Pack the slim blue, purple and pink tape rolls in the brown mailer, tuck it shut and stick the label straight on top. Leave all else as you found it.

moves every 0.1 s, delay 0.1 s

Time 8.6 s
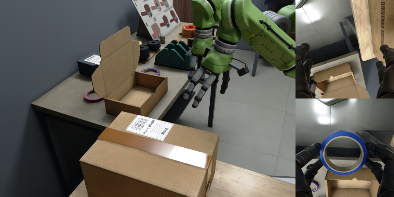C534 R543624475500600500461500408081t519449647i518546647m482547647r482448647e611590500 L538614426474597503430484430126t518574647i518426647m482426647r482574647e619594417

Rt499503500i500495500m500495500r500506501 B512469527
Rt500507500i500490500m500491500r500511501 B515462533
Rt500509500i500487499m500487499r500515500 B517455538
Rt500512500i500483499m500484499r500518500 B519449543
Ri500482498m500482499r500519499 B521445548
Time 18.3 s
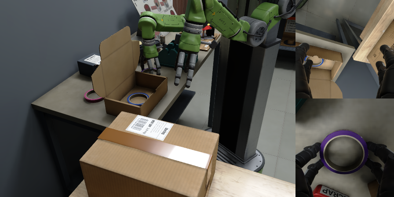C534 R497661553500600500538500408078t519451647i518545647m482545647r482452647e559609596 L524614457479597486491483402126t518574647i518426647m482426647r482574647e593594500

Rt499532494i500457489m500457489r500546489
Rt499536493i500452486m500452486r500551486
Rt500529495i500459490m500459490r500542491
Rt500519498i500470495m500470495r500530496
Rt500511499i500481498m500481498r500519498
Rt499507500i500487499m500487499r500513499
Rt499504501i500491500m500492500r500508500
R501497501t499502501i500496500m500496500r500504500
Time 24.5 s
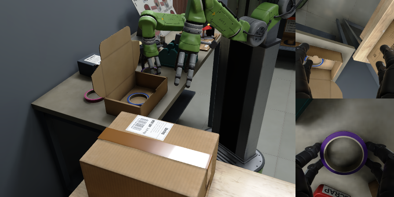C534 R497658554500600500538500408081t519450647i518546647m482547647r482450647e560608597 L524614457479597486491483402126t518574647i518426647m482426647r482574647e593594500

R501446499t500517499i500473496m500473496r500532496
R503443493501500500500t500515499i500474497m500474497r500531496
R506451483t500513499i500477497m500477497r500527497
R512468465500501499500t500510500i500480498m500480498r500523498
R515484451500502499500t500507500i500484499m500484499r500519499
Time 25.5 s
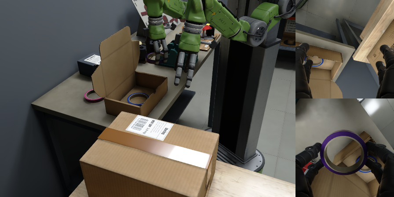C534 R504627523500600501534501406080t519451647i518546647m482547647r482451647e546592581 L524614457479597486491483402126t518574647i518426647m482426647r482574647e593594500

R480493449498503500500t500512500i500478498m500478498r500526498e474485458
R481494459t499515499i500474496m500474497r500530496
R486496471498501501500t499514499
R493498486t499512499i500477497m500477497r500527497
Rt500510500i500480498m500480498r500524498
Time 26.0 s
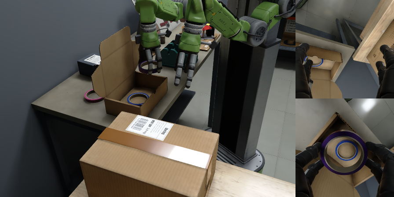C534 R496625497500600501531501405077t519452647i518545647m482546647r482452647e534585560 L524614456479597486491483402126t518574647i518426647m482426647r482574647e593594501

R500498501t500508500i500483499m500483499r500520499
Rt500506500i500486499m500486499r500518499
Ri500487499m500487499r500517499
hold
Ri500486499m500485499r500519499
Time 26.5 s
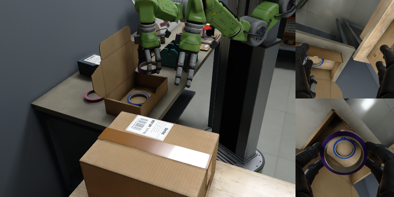C534 R496624497500600500531500405079t519451647i518546647m482546647r482451647e534586560 L524614457478597486491483402126t518574647i518426647m482426647r482574647e593594501

R500500501t500508500i500484499m500484499r500521499
Rm500483499
hold
hold
hold
R492507499
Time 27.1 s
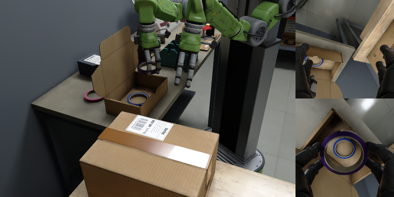C534 R496625497500600500531500405079t519451647i518546647m482546647r482451647e534586560 L524614457478597486491483402126t518574647i518426647m482426647r482574647e593594501

R482517496
R473527494
R470535493
R478543495
R488547498
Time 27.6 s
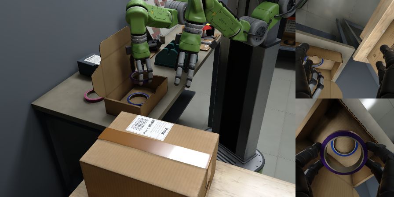C534 R486635494500600501531501405079t519451647i518546647m482546647r482451647e528591555 L524614457478597486491483402126t518574647i518426647m482426647r482574647e593594501

R496541500
R500531501
R501521501
R501513501t500506500i500488499m500488499r500516499
R501506501t500502500i500496500m500496500r500505500
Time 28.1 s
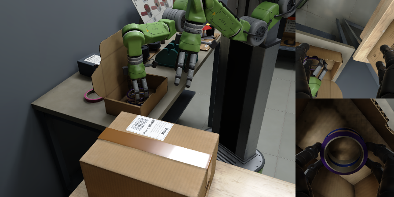C534 R483655493500600501531501405079t519451647i518546647m482546647r482451647e527598555 L524614457478597486491483402126t518574647i518426647m482426647r482574647e593594501

Rt500499500i500501500m500501500r500499500
Rt500499500i500501500m500501500r500499500
Rt500498500i500501500m500501500r500499500
Rt500498500i500502500m500502500r500498500
Rt500495500i500507500m500506500r500495500
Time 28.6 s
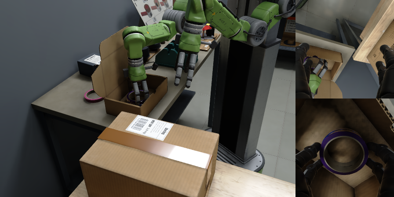C534 R483656493500600500531500405085t519448647i518549647m482549647r482448647e528599556 L524614457479597486491483402126t518574647i518426647m482426647r482574647e593594501

Rt499491499i500512500m500511500r500490500
Rt499494500i500510500m500509500r500492500
Ri500505500m500505500r500497500
Rr500501500
Rt500501500
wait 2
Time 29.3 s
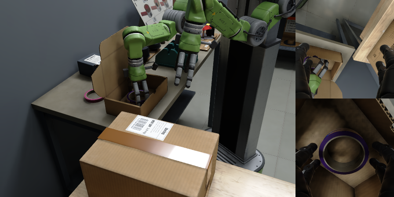C534 R483656493500600500531500405102t518442647i518559647m482559647r482441647e528599556 L524614457478597486491483402126t518574647i518426647m482426647r482574647e593594501

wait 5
R502485501
R503469502t500499500
R505453504
R510446508500501500500
R524457521500503499500
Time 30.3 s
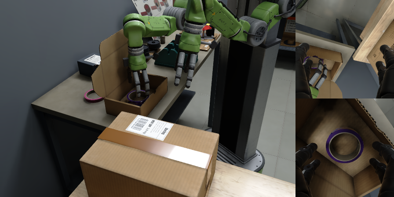C534 R484642494499600499531500405103t518441647i518559647m482559647r482441647e528596556 L524614457479597486491484402126t518574647i518426647m482426647r482574647e593594501

R537475535501505499500
R544489544501506499500
R545495546501506499500
R545498547502505499500
R542499547502503499500
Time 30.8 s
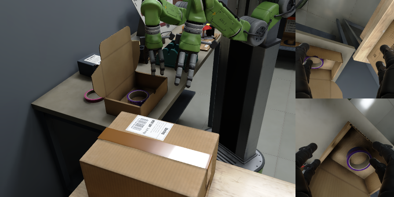C534 R505632517499600499521499402103t518441647i518559647m482559647r482441647e545596578 L524614457478597486491484402126t518574647i518426647m482426647r482574647e593594501

R534499549502495499500
R523499550501486499500
R505500544501475499500
R489500537502466499500
R480500530502463500500
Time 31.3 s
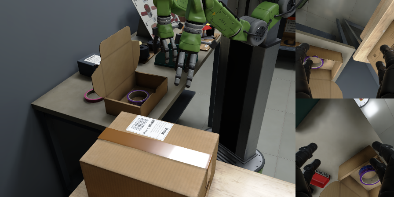C534 R511631540500600499551499414103t518441647i518559647m482559647r482441647e557593597 L524614457478597486491484402126t518574647i518426647m482426647r482574647e593594500

R477501525502462500500e502496498
R475501523501462501500e499500495
R475500522501462501500e497501494
R474500522501462501500e494501493
R471500521501462501500i500501500m500501500r500499500e490500491
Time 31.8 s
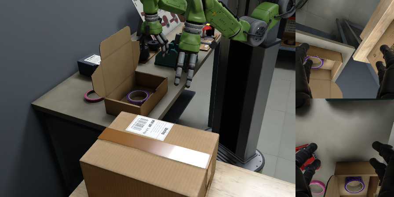C534 R499632550500600500592500460103t518441647i518559647m482559647r482441647e558592596 L524614457478597486491483402126t518574647i518426647m482426647r482574647e593594500

R465500517500462501500e482499489
R459499510500463501500t500498500m500502500r500498500e472498486
R453498500501467501500e463497483
R449498491501472502500i500502500m500502500r500498500e457494481
R449498482499477501500t500499499
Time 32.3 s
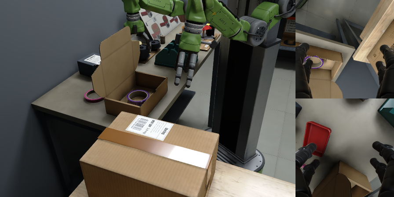C534 R478632554500600500597500523105t518439647i518560647m482561647r482439647e546591588 L524614457478597486491483402126t518574647i518426647m482426647r482574647e593594500

R451497474498481501500t500498499i500502499m500502499r500498499
R453496467497487501500r500499500
R456496460496492500500t500498500i500502500m500502500r500498500
R460496454495496499500
R462497450494499499500t500499500i500502500m500502500
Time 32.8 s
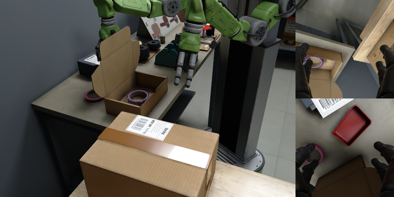C534 R453631537503600497588499548111t518437646i518563647m482563647r482437647e521586575 L524614457478597485491483402126t518574647i518426647m482426647r482574647e593594501

R463497448493501499500
R465496449493502499500t500499500r500499500
R472496457494502500500
R480497467495502500500
R490498482
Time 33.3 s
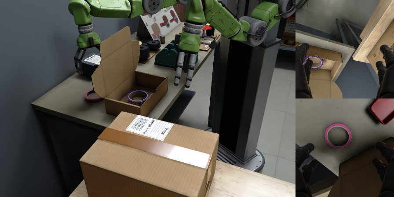C534 R436630512508599488588499547113t518435646i518564647m482565647r482435647e499577560 L524614457479597486491483402126t518574647i518426647m482426647r482574647e593594501

hold
R502499499
hold
hold
hold
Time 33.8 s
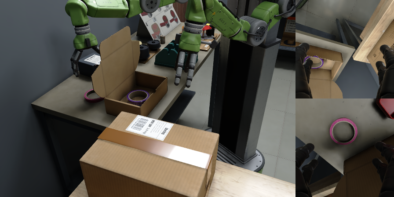C534 R435630509507599486589500546113t518435646i518564647m482565647r482435647e496575557 L524614457478597486491483402126t518574647i518426647m482426647r482574647e593594501

R500499499
R501499499
hold
hold
hold
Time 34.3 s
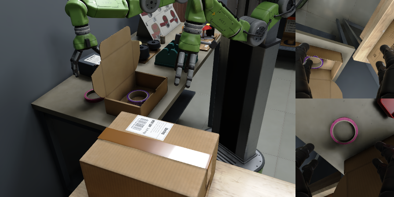C534 R435630508507599486589500546113t518435646i518564647m482565647r482435647e496575557 L524614457479597486491483402126t518574647i518426647m482426647r482574647e593594501

R500510500r500501500
R499523500t500501500i500499500m500499500
R499535500
R499541499t500502500i500498500m500498500r500502500
R500542499t500506501i500492501m500492501r500507501
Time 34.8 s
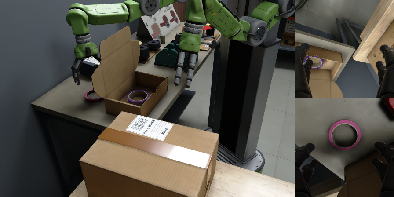C534 R434641508508599486589500546112t518436646i518564647m482564647r482436647e495577557 L524614457479597486491483402126t518574647i518426647m482426647r482574647e593594501

R501538500t500502500i500498500m500498500r500501500
R501531501t500504501i500493501m500493501r500506501
R501523501t500509501i500485501m500485501r500515501
R501516501t500500501i500498500m500498500r500501500
R502512501t500497499i500506499m500506499r500495499
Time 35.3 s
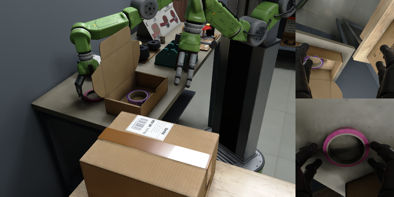C534 R434658508508599486589500546092t518444648i518552648m482552648r482447648e494581556 L524614457478597486491483402126t518574647i518426647m482426647r482574647e593594501

R502506501m500510499
hold
R502501501i500504500
Rt500509500i500495500m500495500r500505500
Rt500510500i500488500m500489500r500511500
Rt500512500i500488500m500489500r500511500
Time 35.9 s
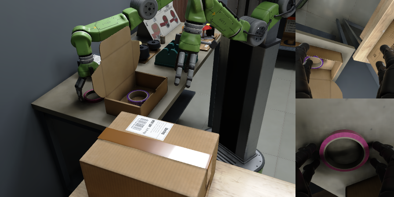C534 R434660508507599486589500546103t518441646i518560647m482560647r482440647e493581556 L524614457479597486491483402126t518574647i518426647m482426647r482574647e593594501

Rt500504501i500499501m500500499r500499500
Rt500511501i500479501m500481500r500519500
Rt500525498i500459495m500458494r500540494
Rt500536493i500442485m500443485r500555485
Rt500535493i500446485r500552486
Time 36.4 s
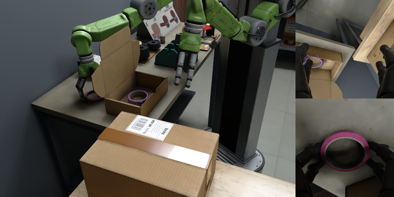C534 R434660508507599487589500546083t518452647i518550647m482550647r482451647e493581556 L524614457478597486491483402126t518574647i518426647m482426647r482574647e593594501

hold
Rt500528495i500456490m500455489r500545489
Rt500521498i500466495m500465494r500535494
Rt500513500i500477498m500475498r500524498
Rt500506501i500487500m500486500r500513500
R501497501t500500501i500496500m500494500r500505500
R501491501t499500500i500498500m500495500r500505500
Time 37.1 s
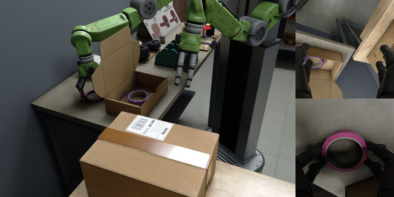C534 R434660508508599487589499546078t518453647i518546647m482547647r482453648e493581555 L524614457478597486491483402126t518574647i518426647m482426647r482574647e593594501

R500478500t500507500i500490500m500488500r500513500
R501462500t500516499i500478498m500476498r500526498
R503451503500499500500t500522498i500469496m500467495r500534495
R506446508501499500500r500534495
R513454519502498501500t500519498i500471496m500469496r500532496
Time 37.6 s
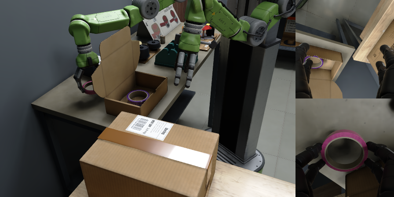C534 R434646508507599486588501547078t519452647i518547647m482547647r482452648e496581557 L524614457479597486491483402126t518574647i518426647m482426647r482574647e593594501

R521469533504496502500t500516499i500476497m500473497r500527497
R528483544506495502500t500512499i500481498m500478498r500523498
R531491549507495502500t500509500i500484499m500482499r500519499
R533496549507496502500t500508499i500487499m500485499r500516499
R535498548506498502500t500507500i500488500m500486500r500515500
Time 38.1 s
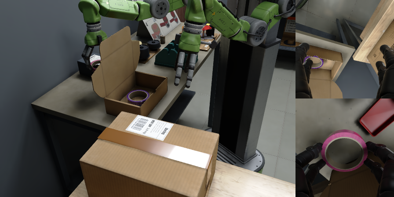C534 R444632526502600492585502552078t519453647i518546647m482546647r482452647e509585568 L524614457479597486491484402126t518574647i518426647m482426647r482574647e593594501

R537499544506501502500t499510500i500486499m500484499r500518499
R539500540506505503500t499511500i500484499m500481499r500520499
R542500536505509503500t500514499i500479498m500477498r500525498e546503522 Le499501500
R545501532503512502500t500516499i500476497m500474497r500527497
R547501527502516502500r500528497
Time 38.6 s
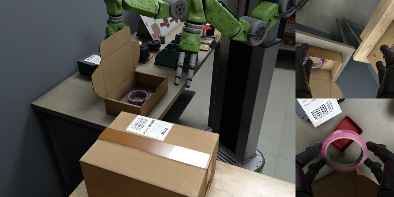C534 R462631549494600501588505548079t518452647i518547647m482547647r482452647e532590582 L524614457479597486491484402126t518574647i518426647m482426647r482574647e593594501

R548502524502520503500i500477498m500475497r500526497
R548501517502525503500t500513499i500480498m500478498r500524498
R548501510501530502500t499512499i500482498m500480498r500521498
R542501500500535500500t499510500i500484499m500482499r500519499
R534501490498537499500i500485499m500483499r500518499
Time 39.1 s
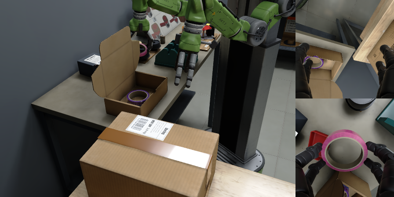C534 R486631561488599505599511510078t519453647i518546647m482547647r482452647e556594594 L524614457479597486491483402126t518574647i518426647m482426647r482574647e593594500

R525500482497538499500t500509500i501486499m501484499r501517499
R520500478497538499500t500510500i501485499m501482499r501519499
R517500477497538498500t500512500i500482499m500480499r501522499
R517500478496538498500t500513499i501481498m501479498r501523498
R517499478496538499500m501478498
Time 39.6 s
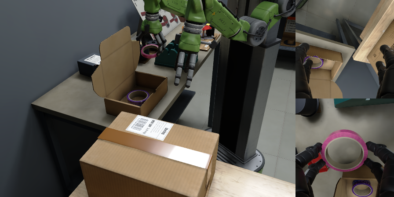C534 R499631553494600507583509445079t519452647i518546647m482547647r482452647e558596596 L524614457479597486491483402126t518574647i518426647m482426647r482574647e593594500

R517498478496537499500t500514499i501480498m501477498r501524498
R517498476496537499500t499513499m501478498r501523498
R516498474496538499500t499512499i501482498m501479498r501522498
R511497466496534500500t499511500i501483499m501481499r501520499
R503495454496528502500t500510500i501484499m501481499
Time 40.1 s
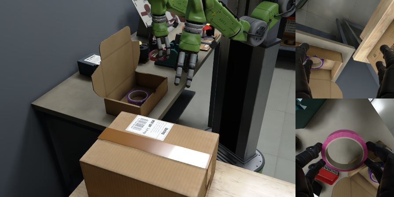C534 R509630539499600503522503402078t518452647i518546647m482547647r482452647e554595592 L524614457479597486491483402126t518574647i518426647m482426647r482574647e593594500

R493494446497519504500i501485499m501482499r501519499
R484492443498507505500m501482499r501519499
R478491443499499506500t500512500i501483499m501480499r501521499
R475491444499495507500
R476491450499494507500i501482498m501479498r501522498
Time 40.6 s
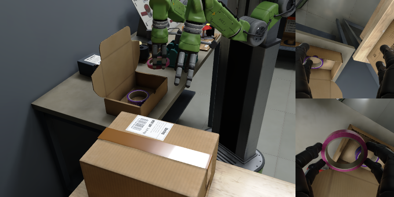C534 R505627513492600501501501400078t519452647i518546647m482547647r482452647e544595574 L524614457479597486491483402126t518574647i518426647m482426647r482574647e593594500

R481492460498494506500t499513499i501481498m501478498r501523498
R487494475498496504500t499514499i501479498m501477498r501524498
R494496490i501480498m501477498r501524498
Rt500513499i501480498m501478498r501523498
R500499502i501481498m501478498r501522498
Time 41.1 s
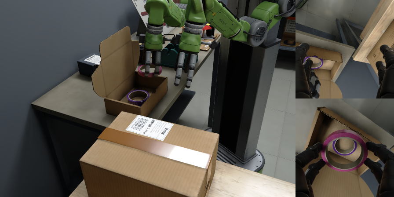C534 R497625494485599500508501400078t518453647i518546647m482547647r482452648e537593558 L524614456479597486491483402126t518574647i518426647m482426647r482574647e593594501

Rt500512499i501482498m501479498r501522498
R495503501t500511500i501483499m501480499r501521499
R488510501i501484499m501481499r501520499
R479519501t499510500i501484499m501482499r501519499e492506499
R471527501i501484499m501481499r501520499
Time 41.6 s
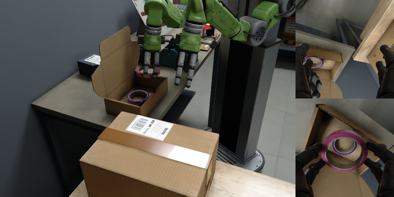C534 R494627494485599499508500400078t519452647i518546647m482547647r482452648e536595558 L524614457478597486491483402126t518574647i518426647m482426647r482574647e593594501

R473534501t499512499i501481498m501479498r501522498
R481540501t500513499i501480498m501477498r501524498
R490539501t500514499i501480498m501477498r501524498
R497530501t500513499i501480498m501478498r501524498
R501520502i501481498m501479498r501523498
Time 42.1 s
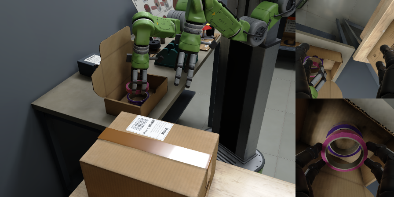C534 R483645493485599500508501400078t519452647i518546647m482547647r482452648e532601557 L524614457479597486491483402126t518574647i518426647m482426647r482574647e593594501

R502513502t500512499i501482498m501480498r501521498
R501508501t500506500i500491500m500490500r500511500
Rt500500501i500499500m500499500r500500501
Rt500499500i500501500m500501500r500499500
Rt500499500i500501500m500501500r500499500
